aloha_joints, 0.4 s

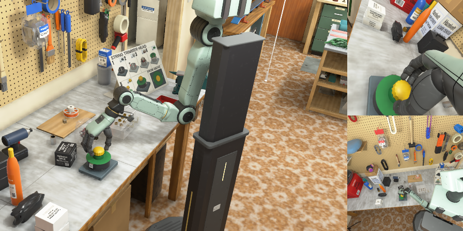R joints -81 4 116 3 -84 -4, 125 498 109, -1 -1 -100, 7 100 -1, 52, tips 19 20 149, 31 92 150, 8 91 150, -13 49 79. Torso joints 840. Base. Camera -1136 1157 1128, 66 -56 -50, -60 -80 10
[-1.418, 0.070, 2.026, 0.054, -1.461, -0.070, 0.45, 0.019, 0.020, 0.149, 0.031, 0.092, 0.150, 0.008, 0.091, 0.150, -0.013, 0.049, 0.079, 0.840, 0.000, 0.000, 0.000]

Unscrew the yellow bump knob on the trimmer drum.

[-1.597, 0.088, 2.001, -0.370, -1.557, 0.552, 0.45, 0.019, 0.020, 0.149, 0.031, 0.092, 0.150, 0.008, 0.091, 0.150, -0.013, 0.049, 0.079, 0.840, 0.000, 0.000, 0.000]
